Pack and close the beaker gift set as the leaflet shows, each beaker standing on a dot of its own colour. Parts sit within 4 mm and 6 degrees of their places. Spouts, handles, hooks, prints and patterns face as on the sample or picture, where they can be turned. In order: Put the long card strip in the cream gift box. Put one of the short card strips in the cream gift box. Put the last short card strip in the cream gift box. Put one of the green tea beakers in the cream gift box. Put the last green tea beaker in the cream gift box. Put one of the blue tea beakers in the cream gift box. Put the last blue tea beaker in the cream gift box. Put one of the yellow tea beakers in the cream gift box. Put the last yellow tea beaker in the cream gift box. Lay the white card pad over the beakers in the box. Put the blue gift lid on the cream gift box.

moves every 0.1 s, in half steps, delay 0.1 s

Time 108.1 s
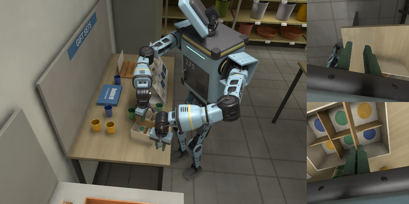C542 R493759495499600500463500407002e498688570 L520751439500600501406499535023e594675439

R500542500
R500536500
R500528500
R500522500
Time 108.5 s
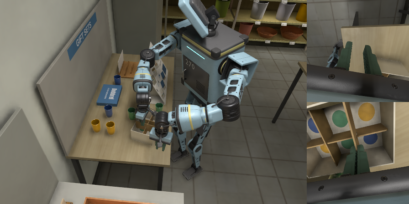C542 R493767495499600500465500406002e500693569 L520751439500600501406499535023e594675439

R498518500
R500518500
R500512500
hold
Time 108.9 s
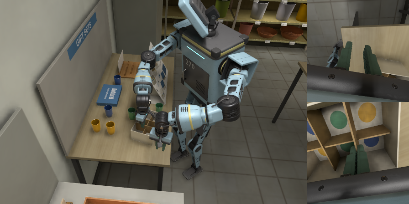C542 R493770495499600500465500406002e501695569 L520751439500600501406499535023e594675439

hold
hold
R500506498
R500514498
R500520500
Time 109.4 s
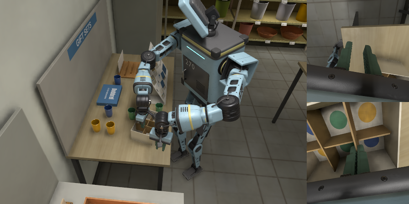C542 R493771495499600500465500406002e501695568 L520751439500600501406499535023e594675439

R498520500
R498518500
R500516500
hold
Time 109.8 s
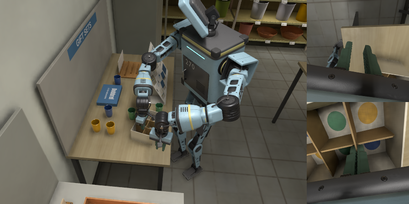C542 R493775495499600500465500406002e503698568 L520751439500600501406499535023e594675439

hold
hold
R500504500500500502522
hold
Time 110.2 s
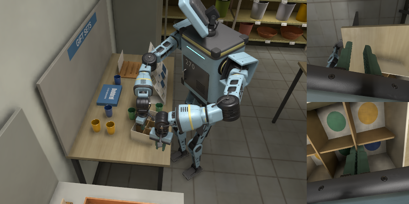C542 R493776495499600500465500406010e503698568 L520751439500600501406499535023e594675440

hold
hold
R500486500
R500462500
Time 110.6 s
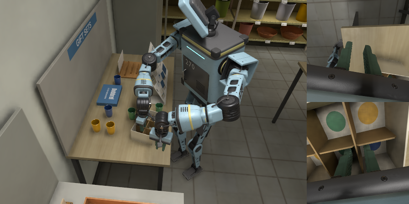C542 R493775495499600500465500406024e502697568 L520751439500600501406499535023e594675439

R491438511500496500500
R478428533502488498500
R459434557504480498500
R440448582504472498500
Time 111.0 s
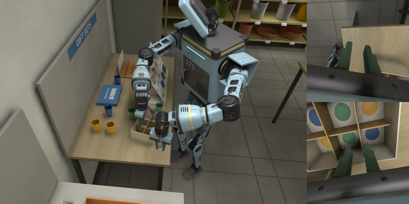C542 R489761501499600501473501404024e494689575 L520751439499600501406499535023e594675439

R433466593506468499500
R436482588506468499500
R449494573504474500500
R462498551504482500500
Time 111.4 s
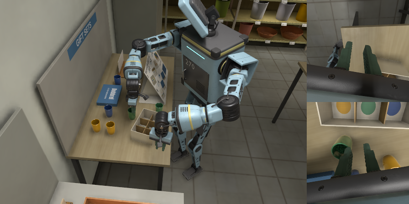C542 R476756520499600504495504400024e484684592 L520751439500600501406499535023e594675439

R477500529502490500500
R491500511
hold
R500500500
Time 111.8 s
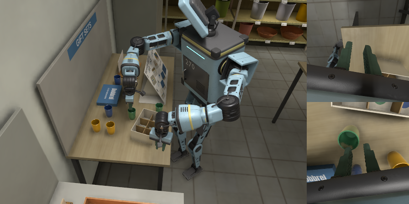C542 R473756524499600505499505400024e482684595 L520751439500600501406499535023e594675439

hold
R500512502502500500500
R502536504
R502552504
R502554502e505522491
R502546500
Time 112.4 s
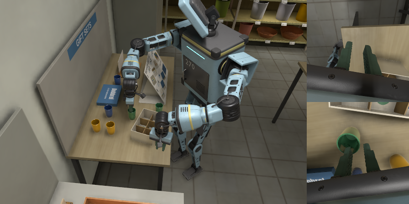C542 R473764524499600506499506400024e483688594 L520751439500600501406499535023e594675439

R502538500
R500528500
R498514500
hold
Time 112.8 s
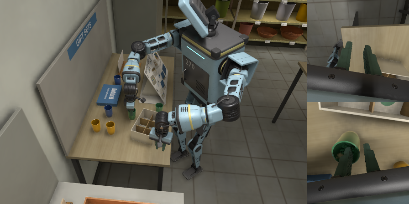C542 R473771524499600506499506400024e484691593 L520751439500600501406499535023e594675439

hold
hold
R500500500500500500476
hold
hold
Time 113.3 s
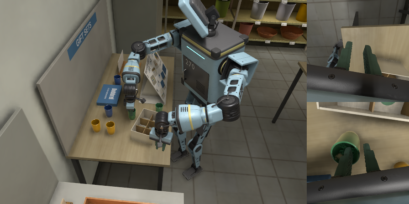C542 R473771524499600506499506400010e484692593 L520751439500600501406499535023e594675439

hold
hold
hold
R500488500
R500466500
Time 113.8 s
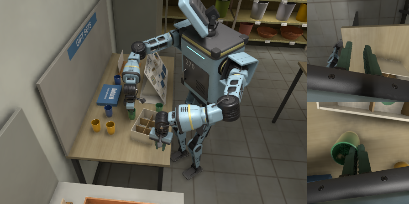C542 R473771524499600506499506400005e484691593 L520751439500600501406499535023e594675439

R500440498
R499420494502498500500
R499414472502492500500
R497416440500484500500
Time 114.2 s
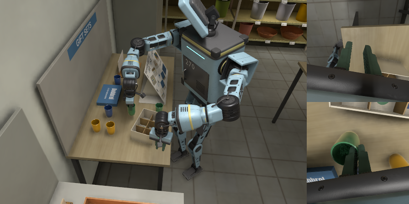C542 R473755522499600506502506400005e484683593 L520751439500600501406499535023e594675439

R516434421500474498500
R554460419500464500500
R582482431500460500500
R588494447500464500500
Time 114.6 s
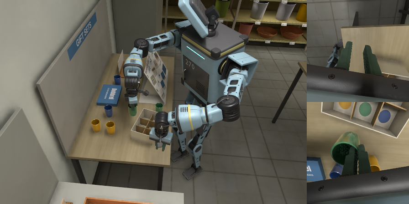C542 R483745505498600506526506404005e491680578 L520751439500600501406499535023e594675439

R574498463498472500500
R553500475498478500500
R530500484500488500500
R513500492
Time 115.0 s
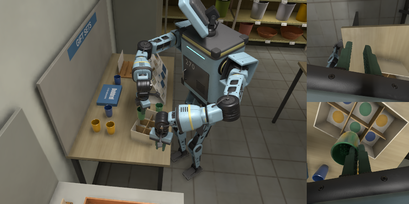C542 R495745499497600505541506409005e495680573 L520751439500600501406499535023e594675439

hold
R500500502500500498500
hold
hold
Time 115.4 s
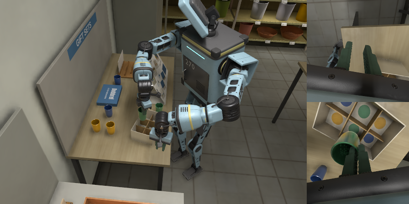C542 R495745499498600505541505409005e495680573 L520751439500600501406499535023e594675439

R500522500500500502500
R500544500500498504500
R500562500
R500566500
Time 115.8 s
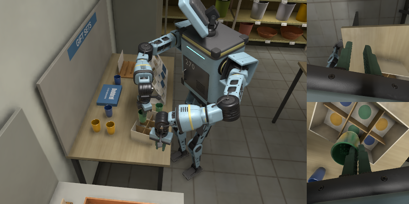C542 R495753499496600505542506410005e496684572 L520751439500600501406499535023e594675439

R500572500
R500568500
R500556500
R500542500
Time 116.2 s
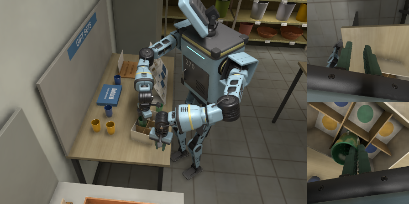C542 R495768499496600505542506410005e498692570 L520751439500600501406499535023e594675439

R500522500
hold
hold
R500502500500502500519
hold
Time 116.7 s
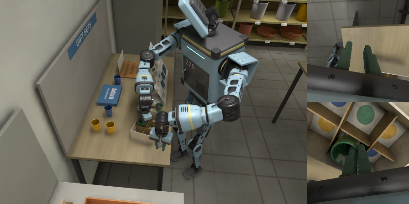C542 R495770499496600505542506410005e499694570 L520751439500600501406499535023e594675439

hold
hold
R500488500 L508500497
R500468500 L523500493
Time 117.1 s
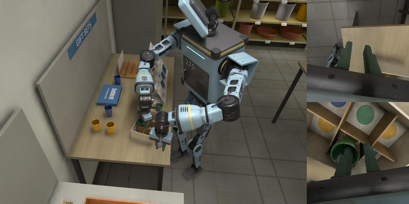C542 R495770499496600505542506409024e499693570 L520751439500600501406499535023e595675439

R505450511500504500500 L541498489
R518440528502514500500 L553498487
R533450554500528500500 L553500487
R548468581500542498500e450464567 L541500491
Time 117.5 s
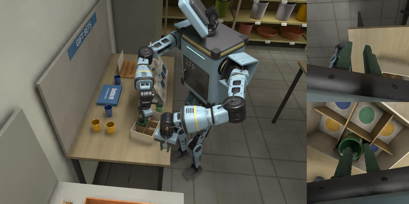C542 R498760503496600506535507407024e493686576 L529751437499600501406499535023e605674436

R557484600500550498500 L526500495
R559492604500554498500
R558496598500552498500
R551498586502546498500
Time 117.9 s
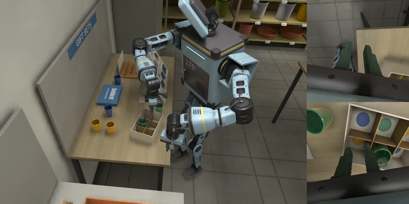C542 R510756523499600505499505400024e484682592 L533751436499600501406499535023e608674435

R541500570502536498500
R530502549500526500500
R518502530500516500500
hold
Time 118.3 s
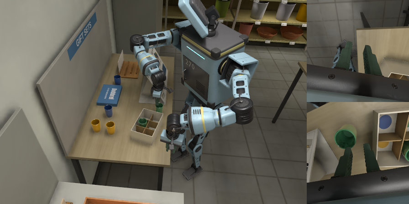C542 R518756536500600504476504403024e481681599 L533751436499600501406499535023e608674435

hold
hold
R502500500
R502504500
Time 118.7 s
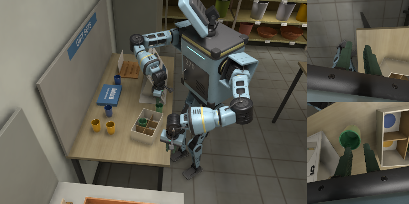C542 R518756537500600505474505404024e481681599 L533751436500600501406499535023e608674435

R502524500
R502544498500502500500
R502552498
R500550498
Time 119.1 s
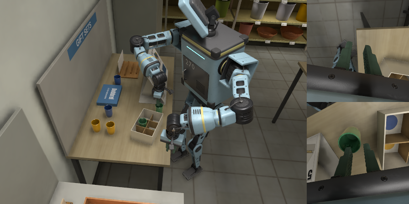C542 R518763537500600505473505404024e482686598 L533751436500600501406499535023e608674435

R500544500 L500500500
R500536500
R500520500
hold
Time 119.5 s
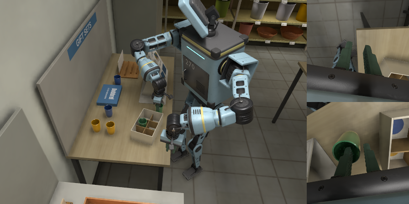C542 R518771537500600505473505404024e482691597 L533751436499600501406499535023e608674435

hold
hold
R500500500502500500476
hold
R500500500500500500500
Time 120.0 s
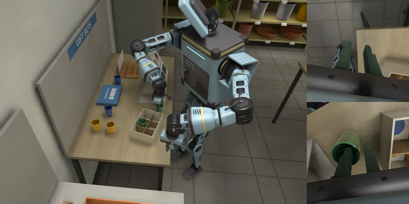C542 R518772537500600506474506404015e483691597 L533751436499600501406499535023e608674435

hold
hold
hold
R500486500
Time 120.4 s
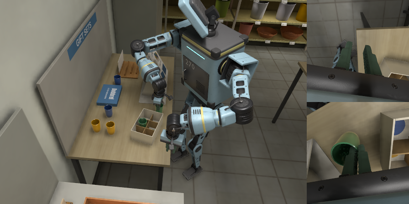C542 R518771537500600506474505404004e482691597 L533751436499600501406499535023e608674435

R500464500
R500440498
R500424500e495450505
R498412496500502500500e495442505
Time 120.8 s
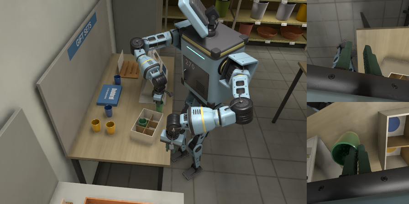C542 R518760537500600505473505404004e481684598 L533751436499600501406499535023e608674435

R497406490500506500500
R488418465502520500500
R473440425502544500500
R463470394500564500500
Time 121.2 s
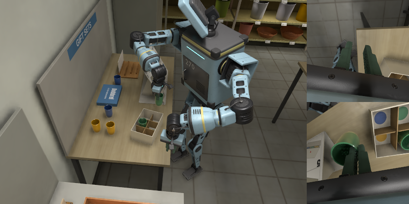C542 R515743529501600506457506410004e483675594 L533751436499600500406499535023e608674435

R459494380498572500500
R460510386498570500500
R463518396498564502500
R469516415498552502500
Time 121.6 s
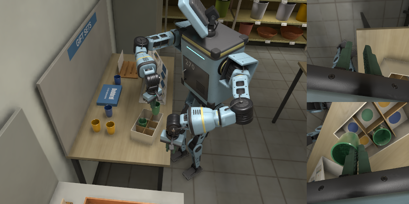C542 R507743505504600504419506442004e491678578 L533751436500600501406499535023e608674435

R478514438500538502500
R485510464500522500500
hold
R498502498498502500500
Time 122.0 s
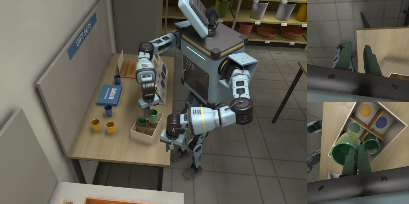C542 R504745496505600503409506458004e497680570 L533751436499600501406499535023e608674435

hold
hold
R500522498
R498544498
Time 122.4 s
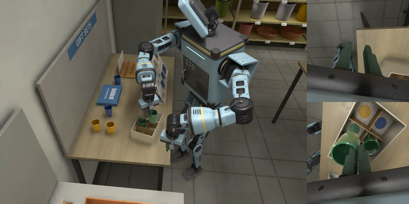C542 R503747496504600503409505458004e497681570 L533751436499600501406499535023e608674435

R500562500
R500566498500500500500
R500570500
R500568500
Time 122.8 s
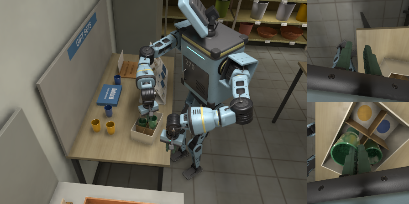C542 R503761496505600503409506458004e499689569 L533751436500600501406499535023e608674435

R500556500
R500542500
R500522500
R500508500
